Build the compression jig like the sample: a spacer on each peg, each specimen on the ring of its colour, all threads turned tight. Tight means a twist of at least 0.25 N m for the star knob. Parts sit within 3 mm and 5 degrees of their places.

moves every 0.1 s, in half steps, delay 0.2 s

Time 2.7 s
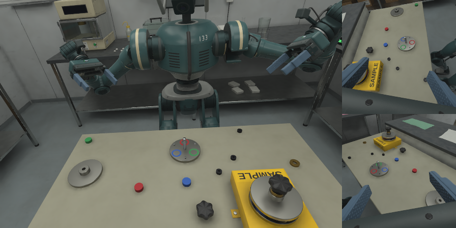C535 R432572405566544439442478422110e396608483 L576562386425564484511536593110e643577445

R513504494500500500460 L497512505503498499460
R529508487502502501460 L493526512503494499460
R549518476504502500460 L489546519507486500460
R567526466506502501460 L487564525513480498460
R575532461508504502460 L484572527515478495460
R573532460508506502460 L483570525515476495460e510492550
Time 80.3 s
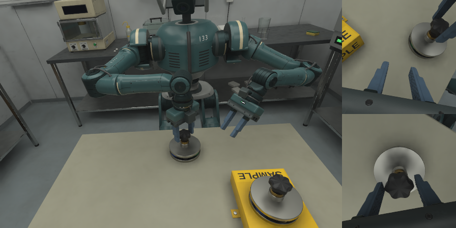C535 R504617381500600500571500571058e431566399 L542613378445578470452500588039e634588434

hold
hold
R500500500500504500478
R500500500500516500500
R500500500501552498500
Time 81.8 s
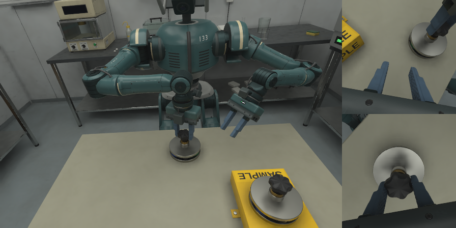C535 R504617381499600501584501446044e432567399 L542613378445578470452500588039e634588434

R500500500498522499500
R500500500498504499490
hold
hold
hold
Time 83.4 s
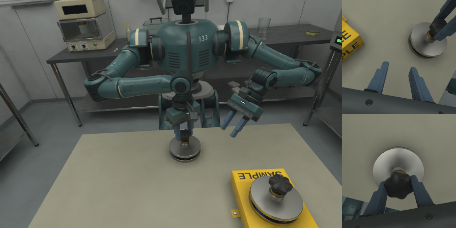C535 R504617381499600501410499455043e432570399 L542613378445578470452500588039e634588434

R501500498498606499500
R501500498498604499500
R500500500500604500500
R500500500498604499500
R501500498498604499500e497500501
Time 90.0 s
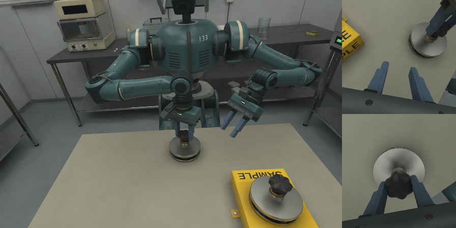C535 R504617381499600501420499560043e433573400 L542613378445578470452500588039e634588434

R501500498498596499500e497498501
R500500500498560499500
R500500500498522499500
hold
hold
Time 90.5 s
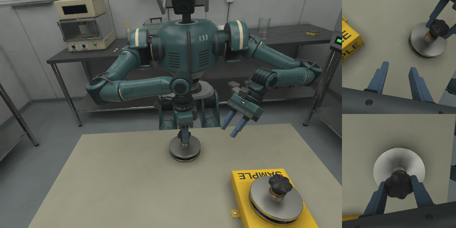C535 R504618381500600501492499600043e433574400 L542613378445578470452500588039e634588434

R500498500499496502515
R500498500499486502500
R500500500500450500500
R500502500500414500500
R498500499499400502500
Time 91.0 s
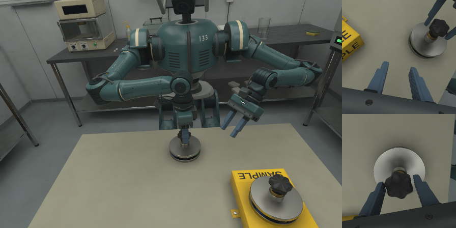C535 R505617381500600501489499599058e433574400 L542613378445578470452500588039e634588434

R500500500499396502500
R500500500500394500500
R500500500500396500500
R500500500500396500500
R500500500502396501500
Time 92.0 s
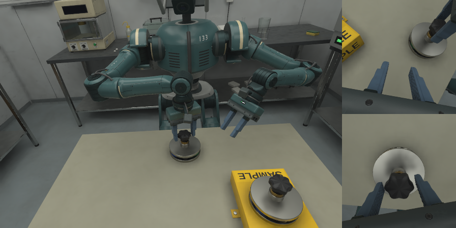C535 R505617381499600500410499456058e432570399 L542613378445578470452500588039e634588434

R500500500500396500500
R500500500500396500500
R500500500502396501500
R500500500501396503500
R500500500500396500500
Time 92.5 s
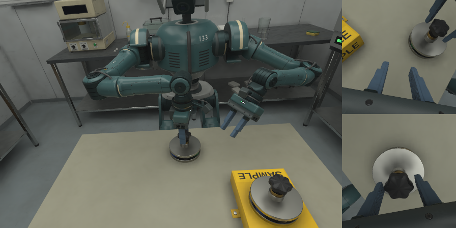C535 R504617381500600500489500401058e431568400 L542613378445578470452500588039e634588434

R500500500500396500500
R500500500500396500500
R500500500500396500500
R500500500499396502500
R500500500499396502500
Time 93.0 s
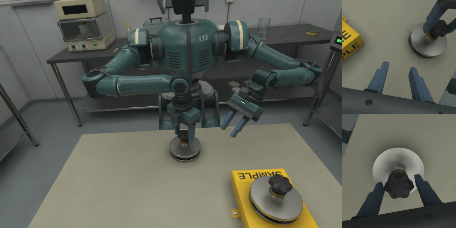C535 R505617381500600500578500437058e431567399 L542613378445578470452500588039e634588434

R500500500502398501500
R500500500502396501500
R500500500500404500477
R500500500500442500500
R500500500500492500500
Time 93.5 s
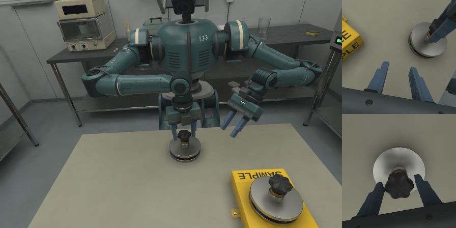C535 R504617381500600501595500530058e431566399 L542613378445578470452500588039e634588434

R500500500500546500500
R500500500500588500500
R500500500500604500500
R500500500500604500500
R500500500500604500500
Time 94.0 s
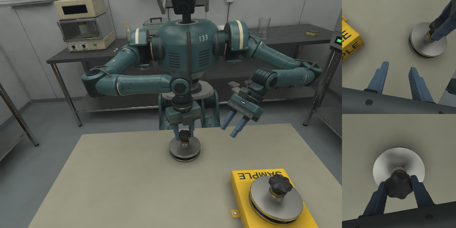C535 R505618381500600501598500521044e431566399 L542613378445578470452500588039e634588434

R500500500498604499500
R500500500498604499500
R500500500498604499500
R500500500498604499500
R500500500498604499500
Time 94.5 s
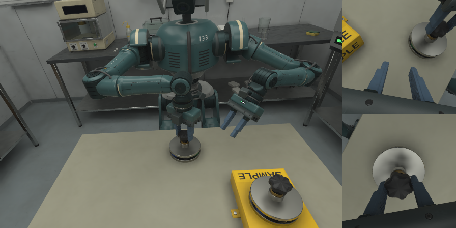C535 R504618381500600501571501429044e432568399 L542613378445578470452500588039e634588434

R500500500498604499500
R500500500498606499500
R500500500498604499500e500498500
R501500498498606499500
R501500498498606499500
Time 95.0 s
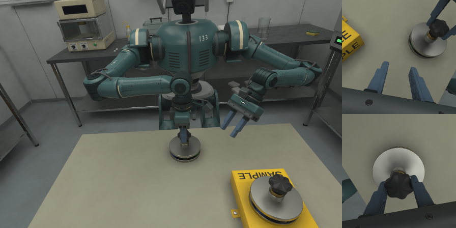C535 R504618381500600501479501402044e432570400 L542613378445578470452500588039e634588434

R501500498500606500500
R500500500500604500500
R501500498498604499500
R501500498498606499500
R501500498498604499500
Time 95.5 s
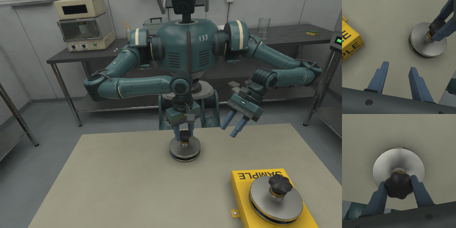C535 R504618381500600501406500465043e432571400 L542613378445578470452500588039e634588434

R501498498499604497500
R501498498499606497500
R501498498498604499500
R501498498498606499500
R501498498498604499500
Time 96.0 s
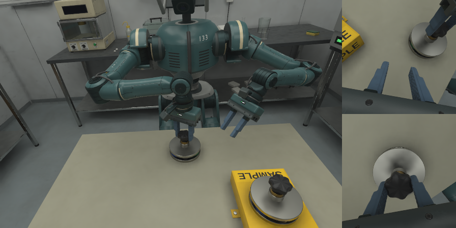C535 R504618381499600501420499559043e433573400 L542613378445578470452500588039e634588434

R501498498498598499500
R501498498498560499500
R500498500498520499500
hold
hold
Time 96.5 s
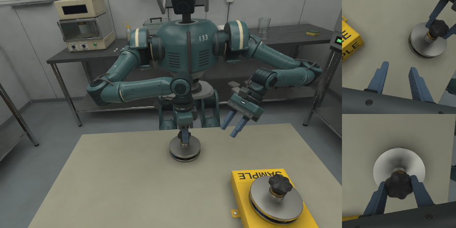C535 R504618381500600501494499600043e433576400 L542613378445578470452500588039e634588434

hold
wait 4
R500496500499496502515
R500496500499484502500
R500500500500448500500
R500502500500412500500
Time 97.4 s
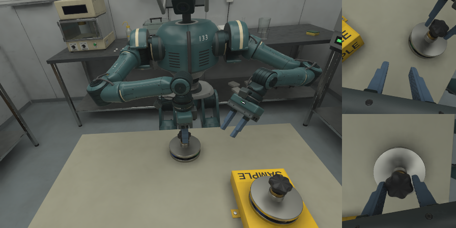C535 R504617381500600501491499600053e433575400 L542613378445578470452500588039e634588434

R500500500500394500500
R500500500500392500500
R500500500500392500500
R500500500499392502500
R500500500499392502500
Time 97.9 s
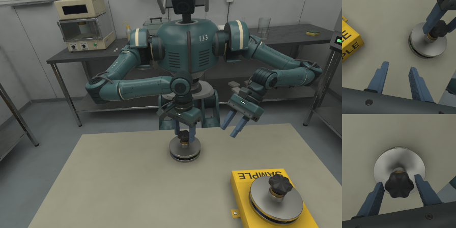C535 R505617381500600501418500558058e432573400 L542613378445578470452500588039e634588434

R500500500500392500500
R500500500500390500500
R500500500500392500500
R500500500502392501500
R500500500501390503500
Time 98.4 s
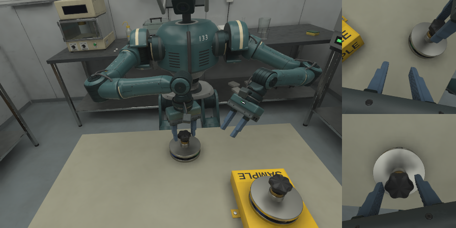C535 R505617381500600500409500459058e432571400 L542613378445578470452500588039e634588434

R500500500499392502500
R500500500500392500500
R500500500500390500500
R500500500500392500500
R500500500502392501500
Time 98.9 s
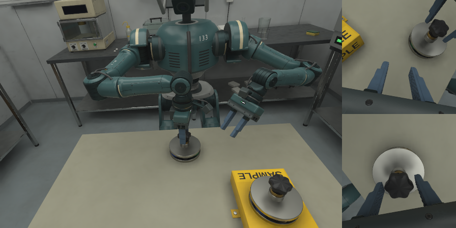C535 R505617381500600500490500401058e432569399 L542613378445578470452500588039e634588434

R500500500502392501500
R500500500500392500500
R500500500500400500477
R500500500500442500500
R500500500500492500500
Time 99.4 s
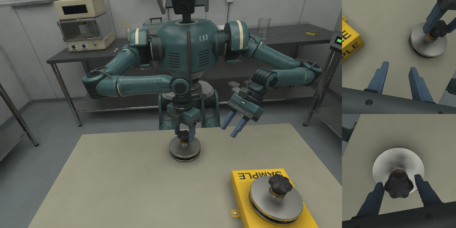C535 R504618381500600500579500439057e431568399 L542613378445578470452500588039e634588434

R500500500500548500500
R500500500500590500500
R500502500500606500500
R500502500498608499500
R500502500498608499500
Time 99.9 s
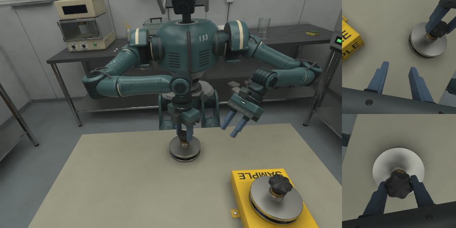C535 R504618381500600501558501419044e432568399 L542613378445578470452500588039e634588434

R500502500498608499500
R500502500500610500500e500500500
R500502500500610500500
R500502500498608499500
R500502500498600499500
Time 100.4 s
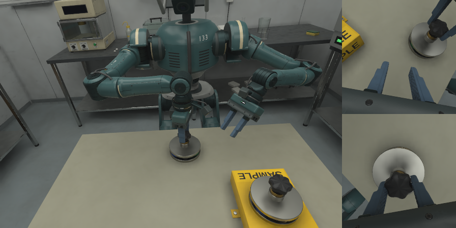C535 R504618381500600501460500409044e432569400 L542613378445578470452500588039e634587434

R500502500500562500500
hold
R500502500500504500500
hold
hold
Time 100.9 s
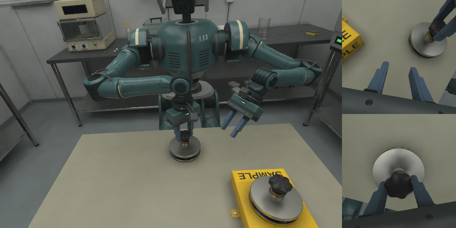C535 R504618381500600500416500446044e432570400 L542613378445578470452500588039e634587434

R500502500500516500500
R500502500500534500500
R500502500501540498500
R500502500501540498500
R500502500500542500500
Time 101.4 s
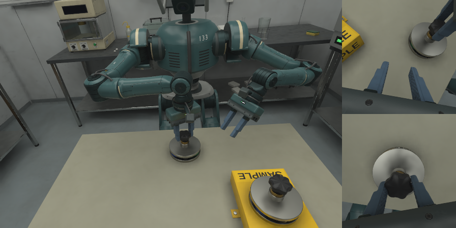C535 R504618381499600500408499461044e432570400 L542613378445578470452500588039e634587434

R500502500500542500500
R500502500500540500500
R500502500501538498500
R500502500501524498500
hold
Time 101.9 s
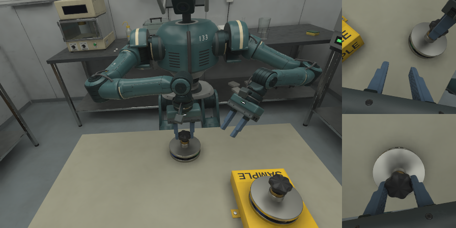C535 R504618381499600501400499499044e432571400 L542613378445578470452500588039e634587434

hold
R500502500498518499500
R500502500498536499500
R500502500498540499500
R500502500498542499500
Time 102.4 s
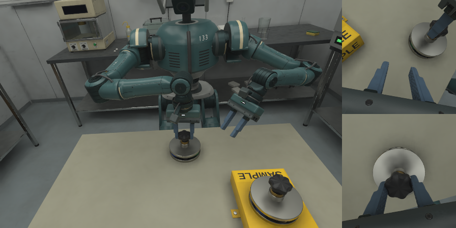C535 R504618381499600501401499516044e432572400 L542613378445578470452500588039e634587434

R500502500499542497500
R500502500499540497500
R500502500498526499500
hold
hold
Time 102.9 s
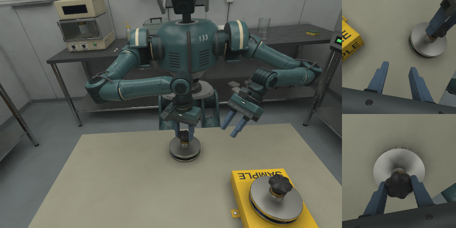C535 R504618381499600501414499550043e432573400 L542613378445578470452500588039e634587434

R500502500498518499500
R500502500498530499500
R500502500498522499500
hold
hold
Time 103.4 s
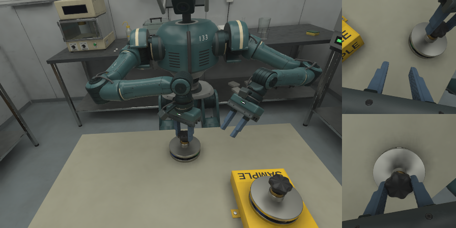C535 R504618381499600501421499562043e433573400 L542613378445578470452500588039e634587434

R501502498498504499519
hold
R500502500
hold
R500496500
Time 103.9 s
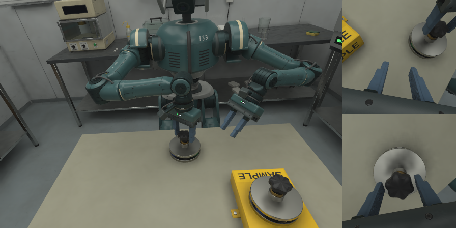C535 R504618381499600500423499564062e432573400 L542613378445578470452500588039e634587434

R498484499
R493466500
R477442500e477454503
R458424500e463430508
R441428502e446432519 Le498508499
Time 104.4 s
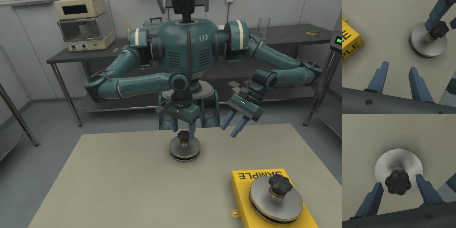C535 R503613381500600500423499564062e432572400 L542613378445578470452500588039e634587434

R431438503e440444529
R442456503
R460476501
R482490499502500501500
hold
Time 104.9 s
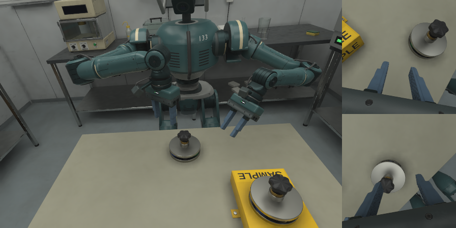C535 R488596381500600500423500564062e419556405 L542613378445578470452500588039e634588434

R500500500
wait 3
R501502498
hold
R500502500
hold
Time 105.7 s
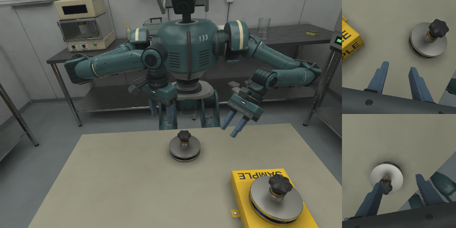C535 R486596381500600500423499564062e417556406 L542613378445578470452500588039e634588434

hold
hold
hold
hold
hold
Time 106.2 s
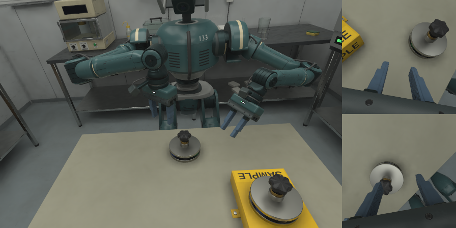C535 R486596381500600500423499564062e417556406 L542613378445578470452500588039e634588434

hold
hold
hold
hold
hold
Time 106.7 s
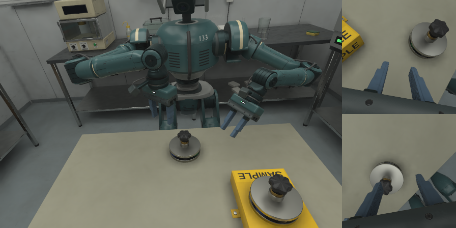C535 R486596381500600500423499564062e417556406 L542613378445578470452500588039e634588434

done
